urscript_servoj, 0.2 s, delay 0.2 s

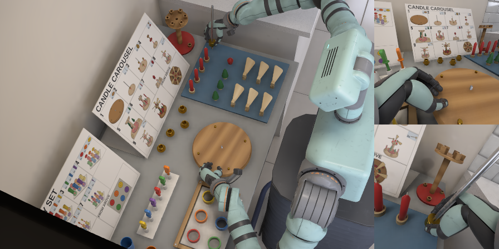R joints 36 70 -51 83 74 -32 56, 548 -401 853, 9 35 -93, 97 -26 0, 19, tips 13 23 104, 17 55 105, 3 55 105. L joints 7 42 -38 122 35 -45 81, 368 87 844, 0 -70 -72, -100 0 0, 16, tips 13 -25 105, 18 -54 105, 3 -54 105. Torso joints 288. Base. Camera 105 699 2453, 23 -41 -89, -93 -35 -8
servoj([0.6348, 1.2298, -0.8893, 1.4423, 1.3001, -0.5633, 0.9785]) # right
rq_move(194) # right
set_thumb([0.013, 0.023, 0.104]) # right
set_index([0.017, 0.055, 0.105]) # right
set_middle([0.003, 0.055, 0.105]) # right
servoj([0.1163, 0.7407, -0.6677, 2.1214, 0.6158, -0.7794, 1.4221]) # left
rq_move(203) # left
set_thumb([0.013, -0.025, 0.105]) # left
set_index([0.018, -0.054, 0.105]) # left
set_middle([0.003, -0.054, 0.105]) # left
set_torso([0.288])
set_base([0.000, 0.000, 0.0000])

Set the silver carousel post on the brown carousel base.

servoj([0.6560, 1.2837, -0.8749, 1.5014, 1.3375, -0.6159, 1.0114]) # right
rq_move(242) # right
set_thumb([0.015, 0.049, 0.095]) # right
set_index([0.017, 0.038, 0.099]) # right
set_middle([0.004, 0.045, 0.102]) # right
servoj([0.1128, 0.7335, -0.6736, 2.1019, 0.6047, -0.7605, 1.4094]) # left
rq_move(204) # left
set_index([0.018, -0.053, 0.106]) # left
set_base([0.000, 0.000, 0.0002])
